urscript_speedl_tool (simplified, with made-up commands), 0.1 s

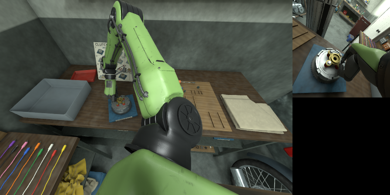R -201 517 393, 1 100 0, -6 0 -100, 0, tips 18 35 106, 19 56 108, 6 44 66, -10 41 58. Base. Head -66 52. Camera 611, 0 79 61, 100 0 0

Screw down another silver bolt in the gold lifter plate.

speedl(in_tool([-0.001, -0.004, -0.001, 0.10, 0.00, 0.66]), a=5)
rq_move(255)
set_thumb([0.000, 0.000, 0.000])
set_index([0.000, 0.000, 0.000])
set_middle([0.000, 0.000, 0.000])
set_ring([0.000, 0.000, 0.000])
set_base([0.000, 0.000, 0.00])
set_head([0.00, 0.00])
